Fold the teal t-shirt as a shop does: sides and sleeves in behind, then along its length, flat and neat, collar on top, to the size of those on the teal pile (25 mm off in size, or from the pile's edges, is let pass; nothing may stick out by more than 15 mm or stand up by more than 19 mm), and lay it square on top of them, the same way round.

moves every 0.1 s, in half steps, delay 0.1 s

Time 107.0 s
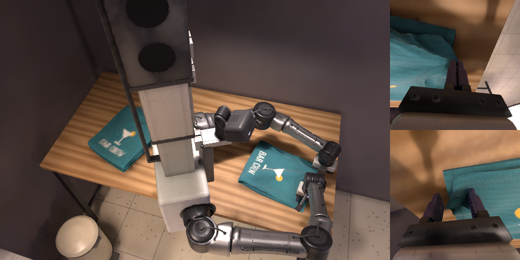C552 R597856424499600501411499546052e575783349 L621852456500600500589500454002e554795502

hold
R502500499498500500497
hold
R500502500500500498497
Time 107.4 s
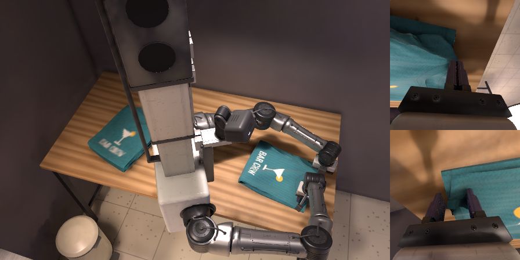C552 R597856424499600500411499546046e575783350 L621852456500600500589500454002e554795502

hold
R500502500500500500497
hold
R500500500500500500497
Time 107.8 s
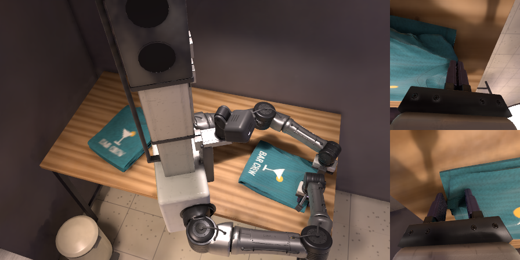C552 R597856424499600500411499546041e575783350 L621852456500600500589500454002e554795502

hold
R502500499500500500497
hold
R500502500500500500497
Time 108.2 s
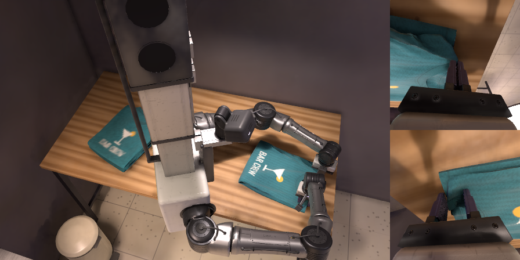C552 R597856424499600501411499546035e575783349 L621852456500600500589500454002e554795502

hold
R500500500499500498497
hold
R500502500500500500497
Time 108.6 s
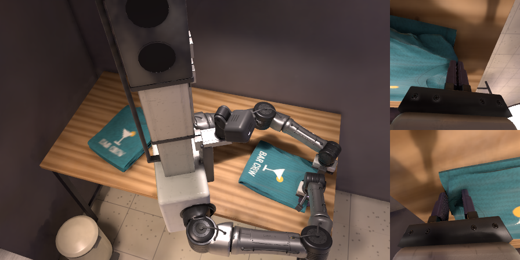C552 R597856424499600500411499546030e575783350 L621852456500600500589500454002e554795502

hold
R500500498500500500497
hold
R500502500500500500497
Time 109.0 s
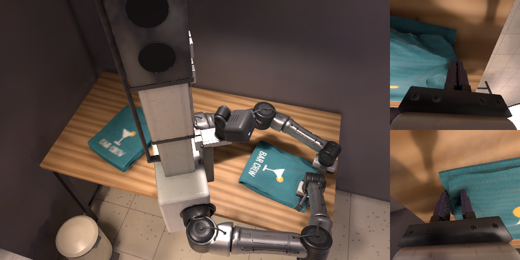C552 R597856424499600500411499546024e575783349 L621852456500600500589500454002e554795502

R500502500
R500502500500500500497
hold
R500502500500500500497
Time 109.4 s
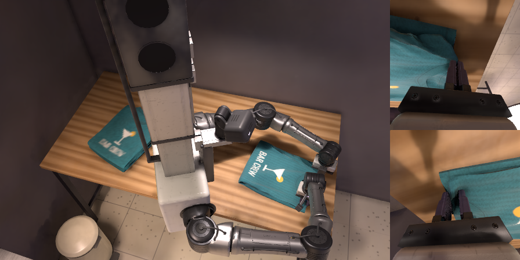C552 R597856424499600500411499546019e575783349 L621852456500600500589500454002e554795502

hold
R500500500500500500497
hold
R500502500500500500497
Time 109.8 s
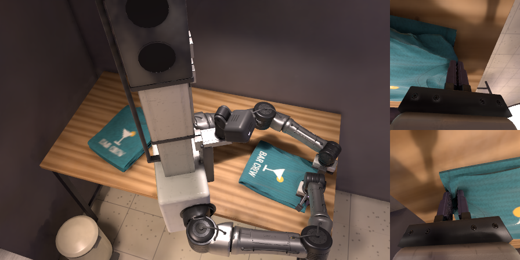C552 R597856424499600500411499546014e575783349 L621852456500600500589500454002e554795502

hold
R498502500500500500497
hold
hold
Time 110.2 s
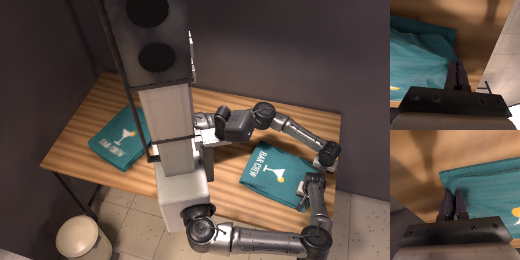C552 R597856424499600501411499546009e575783349 L621852456500600500589500454002e554795502

R500502500500500500497
hold
hold
hold
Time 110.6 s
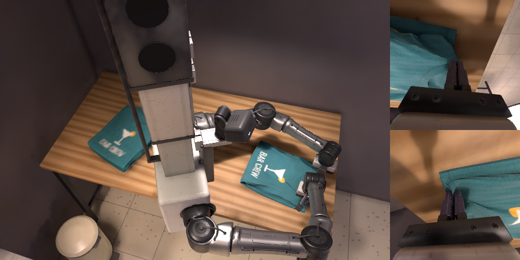C552 R597856424499600501411499546005e575783349 L621852456500600500589500454002e554795502

hold
R500504498500500500508
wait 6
R503500497497500497530 L505502497499500498533
R510498494495500495500 L507502496
R512496495496500493500 L508504494499500496500
